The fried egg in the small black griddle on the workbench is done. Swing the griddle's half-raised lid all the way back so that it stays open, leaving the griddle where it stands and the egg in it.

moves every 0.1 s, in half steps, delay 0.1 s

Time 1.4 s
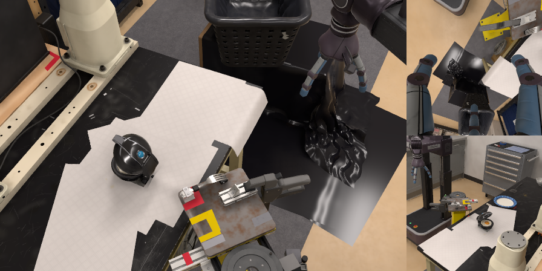C553 R573701442500600500410500544142t500418647i571541647m429541647e584639420

hold
R494500501501500502500t500506500i495497500m505497500
R483500503502498503500t500512500i490494500m510494500
R458500507505494509500t500511500i490494500m510494500
R432498512507490515500t500509499i491495499m509495499
R403496515510486520500t500506500i491495500m509495500
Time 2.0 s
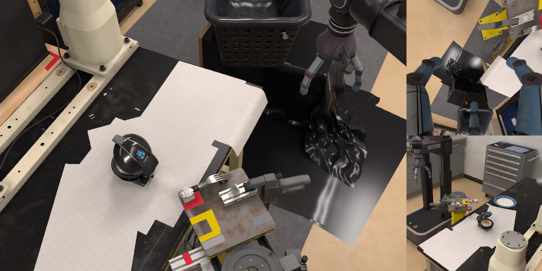C553 R568700443497600502410497542124t500430647i560535647m440535647e581639420

R384494518513484520500t500505500i490495500m510495500
R372492518514482522500t500506500i490494500m510494500
R368490518515480521500t500507500i490494500m510494500
R367488516515480521500t500508500i490494500m510494500
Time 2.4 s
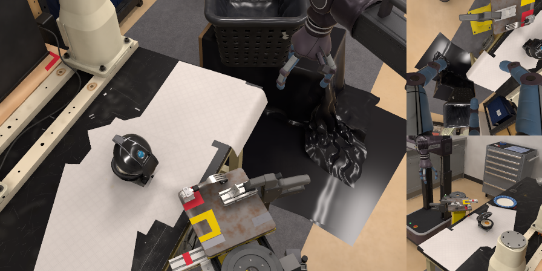C553 R551700446486599507407485534104t500437647i550529647m450529647e573639420

R365488513515478521500t500508500i490494500m510494500
R364486511516478518500t500508500i490494500m510494500
R363486510517476516500t500508500i490494500m510494500
R364488509515476512500t500508500i489494500m511494500
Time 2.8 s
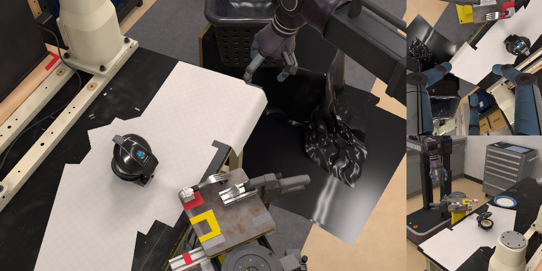C553 R528698448474596513406471520079t500447647i538522647m462522647e559639420

R365488506515476509500t500511500i489494500m511494500
R364488504515476509500t500512500i489494500m511494500
R365488501516476507500t500512500i489494500m511494500
R363490500515474505500t500512500i489493500m511493500
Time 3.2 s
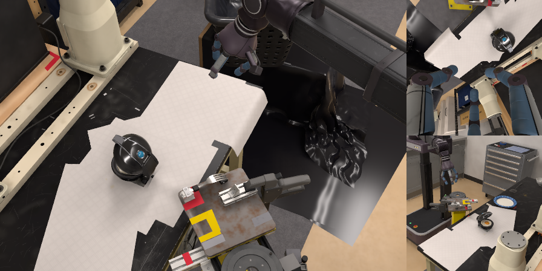C553 R504696449466592517407464504051t500459647i526515647m474515647e542639420

R362492498514474503500t500513500i490494500m510494500
R362492498514472501500t500513500i495497500m505497500
R363494495514472501500t500513499i496498499m504498499
R362496494513472499500t500502499i496498498m504498498
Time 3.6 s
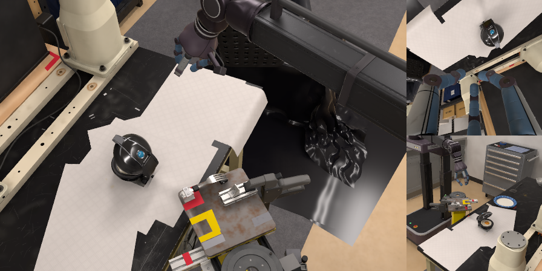C553 R480694449461590519408463487024t500475647i515508647m485508647e522639420

R362496494515472498500t500507496i487492493m513492493
R361498492514472496500t500502500i499500500m501500500
R363498491514472496500
R363498491513472494500t500500502
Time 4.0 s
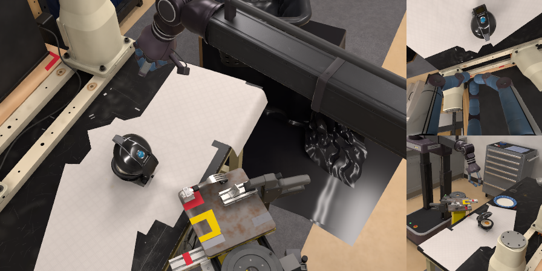C553 R456694448459589520411466468006t500483644i507504644m493504644e501639419

R363498491513472494500t500501501i501501501m499501501
R370498491513474494500t500510496i488492493m512492493
R382498491511476495500t500502500i501500500m499500500
R406498492510480496500t500500501
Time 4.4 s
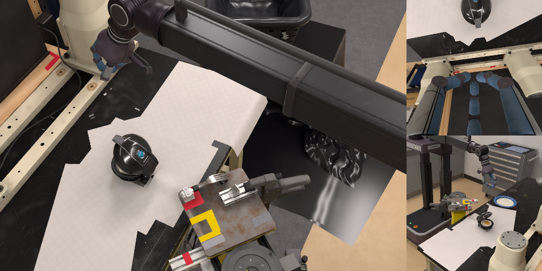C553 R433694446459589520417473452008t500486646i509506645m491505645e478639419

R433498494508486497500
R463498497503490498500
R483498499502496499500m499501501
hold
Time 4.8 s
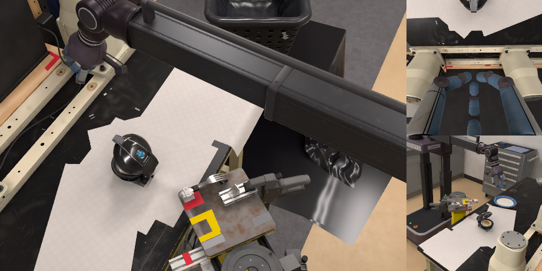C553 R419694445459589521422477442012t500486647i512507646m488507646e466639418

hold
hold
hold
R502506499e502506499
R500514500e502516499
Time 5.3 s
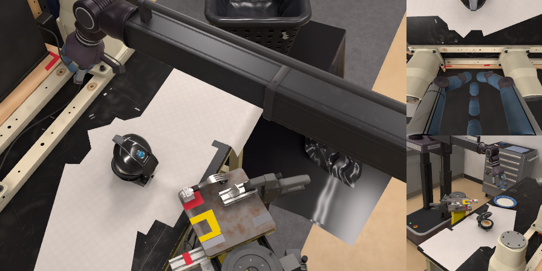C553 R418694445459589520422477442013t500485647i512507646m487507647e465639418

R500526500e502526499
R500536500e500536500
R500546500e500546500
R502556499e498552501
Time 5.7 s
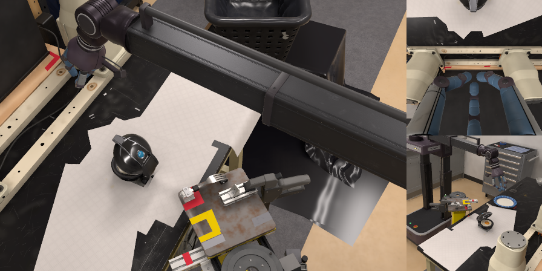C553 R418698445459589520422477442013t500485647i512507646m487507647e465643418

R500566500e495556503
R500570500e495556503
R500566500e497556502
R500566500e498556501
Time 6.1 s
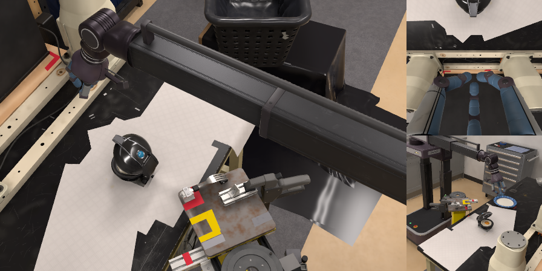C553 R418708445460589520422478442013t500485647i512507646m487507647e464652419

R500564500e500556500
R500564500e500556500
R500566500e500556500
R500566500e500556500
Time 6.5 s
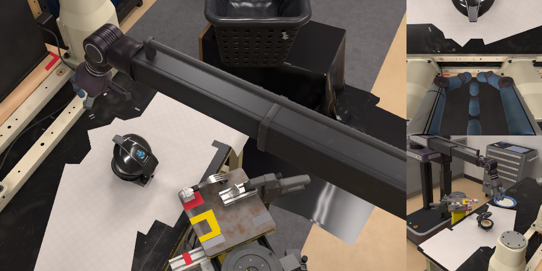C553 R418718445460589520422478442013t500485647i512507646m487507647e464662419

R502566499e500556500
R500566500e500556500
R500566500e500556500
R500566500e500556500
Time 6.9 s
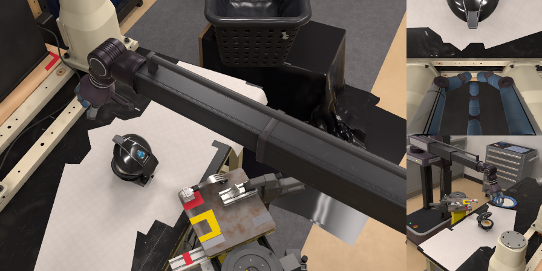C553 R418728445460590520422478442013t500485647i512507646m487507647e464672419

R500564500e501556502
R500566500e500556500
R500564500e501556502
R500564500e501556502
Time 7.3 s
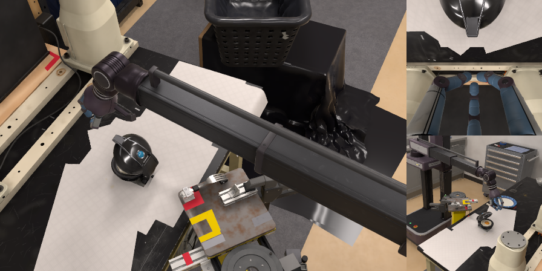C553 R418738445460590520422478442013t500485647i512507646m487507647e464682419

R500566500e500556500
R500564500e500556500
R500564500e500556500
R500564500e501556502
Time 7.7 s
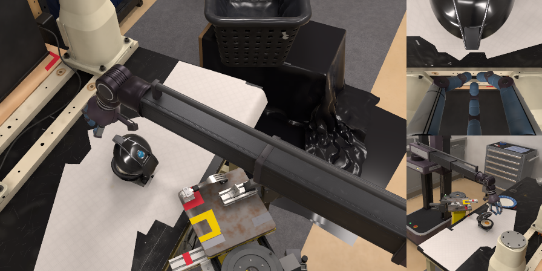C553 R418748445460589520422478442013t500485647i512507646m487507647e464692419

R500558500e504556500
R502550499e508554497
R502538499e508542497
R502524499e504526500
